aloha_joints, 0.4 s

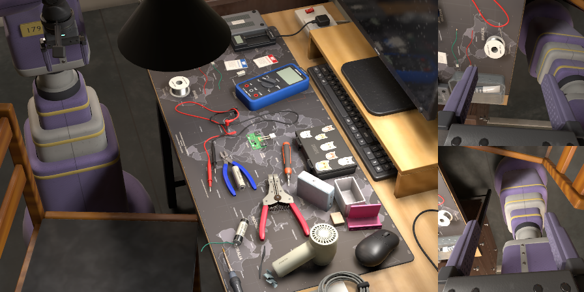R joints 122 10 -87 92 -66 96 -97, 325 36 286, 0 0 -100, 0 -100 0, 68. L joints 35 110 -13 135 113 -89 37, 236 276 234, 0 0 -100, 0 -100 0, 68. Torso joints 270. Camera 1645 29 1241, -70 18 -69, 28 96 -3
[0.617, 1.916, -0.226, 2.349, 1.978, -1.545, 0.653, 1.00, 2.133, 0.183, -1.517, 1.601, -1.149, 1.681, -1.688, 1.00, 0.270]

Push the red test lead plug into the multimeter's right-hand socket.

[0.631, 1.928, -0.230, 2.352, 1.990, -1.541, 0.648, 1.00, 2.099, 0.177, -1.458, 1.600, -1.185, 1.731, -1.666, 1.00, 0.259]
